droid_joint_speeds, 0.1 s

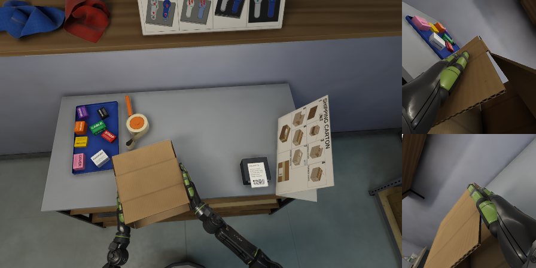R joints 25 34 -45 106 -9 -12 142, 532 -24 177, 28 96 3, 96 -28 -1, 30, tips 58 103 74, 29 142 99, 5 154 101, -18 145 97, -40 123 85. L joints -3 25 -25 111 -52 -18 162, 501 123 103, 64 -76 1, -76 -64 0, 30, tips 55 -104 74, 27 -144 96, 5 -154 101, -17 -146 96, -41 -122 85. Torso joints 457. Base. Camera 244 -113 1237, 44 -5 -90, -9 -100 1

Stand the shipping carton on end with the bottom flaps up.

[-0.23, -0.12, 0.12, -0.27, -0.10, 0.38, -0.25, 0.71, 0.000, 0.000, 0.000, 0.000, 0.000, 0.000, 0.000, 0.000, 0.000, 0.004, 0.010, -0.008, 0.000, 0.000, 0.000, -0.03, 0.03, 0.02, 0.05, 0.02, -0.01, -0.01, 0.69, 0.000, 0.000, 0.000, 0.000, 0.000, 0.000, 0.000, 0.000, 0.000, -0.010, 0.008, 0.011, 0.009, 0.015, 0.019, 0.000, -0.004, -0.001, 0.00]
